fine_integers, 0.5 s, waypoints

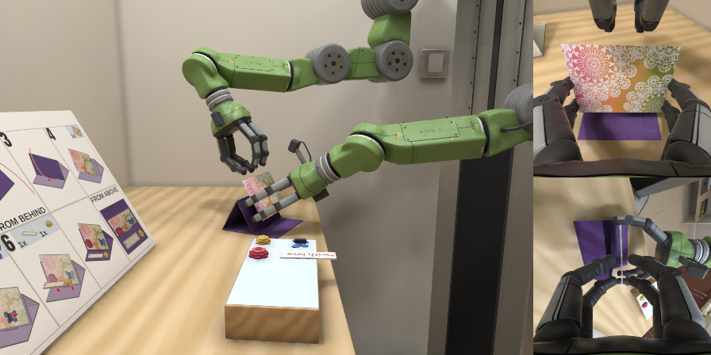R 480 -166 139, -31 39 -87, -55 67 50, 17, tips 18 -16 147, 18 16 147, -18 16 147, -18 -16 147. L 453 -132 56, 53 -67 -52, -78 -62 1, 121, tips 19 67 146, 18 -70 145, -18 -70 145, -18 68 146. Base. Camera 807 667 274, -39 -90 -18, -92 40 -1
47965,-16558,13879,9680,-27129,-7268,1653,1832,-1631,14666,1842,1622,14687,-1842,1592,14682,-1842,-1603,14691,45282,-13156,5607,21841,-10414,12111,12137,1865,6712,14583,1842,-7025,14501,-1842,-7022,14543,-1842,6773,14596,0,0,0

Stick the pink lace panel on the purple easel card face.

47148,-15179,10918,9756,-27020,-7121,1656,1832,-1648,14671,1842,1619,14647,-1842,1622,14692,-1842,-1574,14714,45316,-13215,5608,21838,-10415,12104,10677,1854,4834,14860,1842,-5044,14907,-1842,-5090,14933,-1842,5355,14876,-6,6,5
